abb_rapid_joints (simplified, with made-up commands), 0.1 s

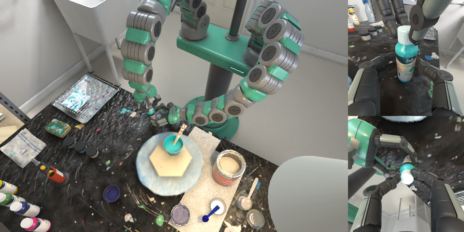R joints 11 16 -19 11 24 29 46, 662 -52 887, -14 -5 -99, 85 -52 -10, 19, tips 0 -18 145, 12 17 146, -12 19 146. L joints -15 17 30 28 71 14 -79, 660 -50 822, 41 -87 -28, -90 -43 0, 33, tips 0 25 145, 12 -24 146, -12 -25 146. Camera 1022 360 1592, -45 -34 -83, -59 81 -1
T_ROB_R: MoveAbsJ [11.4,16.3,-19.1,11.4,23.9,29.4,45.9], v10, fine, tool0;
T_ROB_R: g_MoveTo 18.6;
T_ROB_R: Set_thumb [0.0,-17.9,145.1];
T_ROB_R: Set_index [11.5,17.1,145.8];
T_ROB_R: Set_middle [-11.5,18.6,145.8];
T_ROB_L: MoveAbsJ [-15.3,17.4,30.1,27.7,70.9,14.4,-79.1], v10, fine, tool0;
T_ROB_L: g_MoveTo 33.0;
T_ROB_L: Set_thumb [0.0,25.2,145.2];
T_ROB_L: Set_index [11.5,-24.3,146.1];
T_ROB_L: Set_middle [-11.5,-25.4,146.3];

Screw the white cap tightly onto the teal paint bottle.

T_ROB_R: MoveAbsJ [8.8,16.3,-16.1,12.4,24.3,28.7,70.1], v150, fine, tool0;
T_ROB_R: g_MoveTo 3.9;
T_ROB_R: Set_thumb [0.0,-1.4,138.1];
T_ROB_R: Set_index [11.5,4.8,141.5];
T_ROB_R: Set_middle [-11.5,6.2,141.4];
T_ROB_L: MoveAbsJ [-15.4,17.4,30.1,27.7,70.9,14.4,-79.2], v10, fine, tool0;
T_ROB_L: g_MoveTo 18.2;
T_ROB_L: Set_thumb [0.0,7.9,139.4];
T_ROB_L: Set_index [11.5,-11.5,142.4];
T_ROB_L: Set_middle [-11.5,-12.0,142.7];
